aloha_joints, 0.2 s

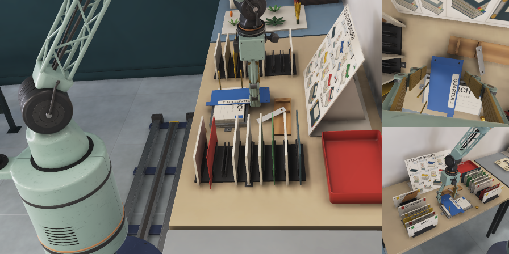R joints 60 34 116 11 28 19, 404 -582 49, 10 1 -100, -100 -2 -10, 126. Torso joints 12. Camera -1107 -678 942, 81 19 -56, 13 -98 -13
[1.044, 0.602, 2.017, 0.191, 0.494, 0.339, 0.72, 0.012]

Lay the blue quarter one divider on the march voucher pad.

[1.010, 0.621, 1.979, 0.005, 0.537, 0.527, 0.72, 0.012]
